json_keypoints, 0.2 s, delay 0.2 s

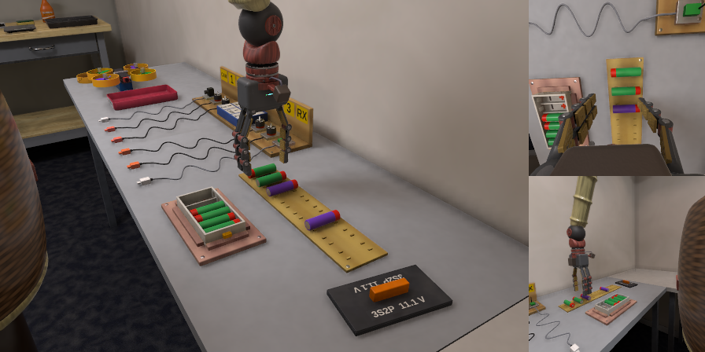R 625 -76 75, -1 -1 -100, 98 -22 -1, 83. Camera 96 -689 463, 58 67 -47, 75 -66 -3
{"arm": {"points": [626.4, -75.7, 194.7, 574.6, -65.1, 75.2, 675.4, -87.6, 74.2]}}

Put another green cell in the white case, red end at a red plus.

{"arm": {"points": [651.0, -66.7, 178.8, 600.0, -55.9, 59.0, 700.9, -78.2, 58.6]}}
